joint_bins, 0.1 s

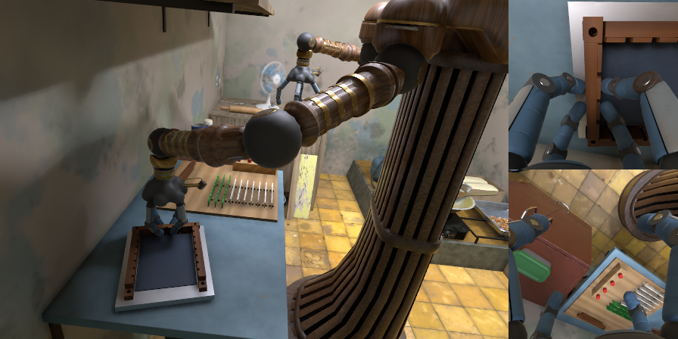R joints 98 83 -86 146 90 -98 -42, 372 -412 297, 0 0 -100, 0 100 0, 157, tips 0 -89 179, 89 0 179, 0 88 179, -88 0 179. L joints 60 78 -109 94 76 -72 20, 666 385 46, 0 1 -100, -95 31 0, 34, tips 0 27 178, 27 -1 178, 1 -27 178, -26 1 178. Torso joints 457. Base. Camera 262 1150 665, 17 -89 -43, -97 -22 8

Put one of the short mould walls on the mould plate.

128 128 128 128 128 128 128 206 128 128 128 128 128 128 128 128 128 128 128 128 128 128 128 128 128 128 128 53 128 128 128 128 128 128 128 128 128 128 128 128 128 128 128 128
